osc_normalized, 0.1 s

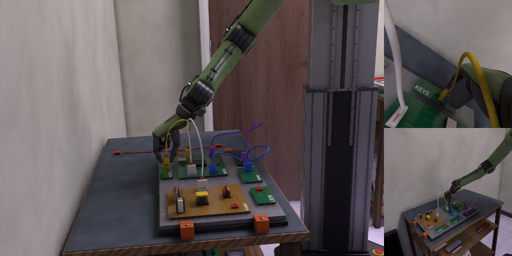R 368 -609 843, 2 -4 -100, 17 -98 5, 4, tips 13 34 124, 17 61 125, 7 45 62, -10 43 56. Base. Camera 1546 -378 1271, -96 -12 -27, -11 99 -5

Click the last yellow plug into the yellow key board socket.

[-0.002, 0.000, -0.006, 0.001, -0.001, -0.007, 1.00, 0.000, 0.000, 0.000, 0.000, 0.000, 0.000, 0.000, 0.000, 0.000, 0.000, 0.000, 0.000, 0.000, 0.000, 0.000]
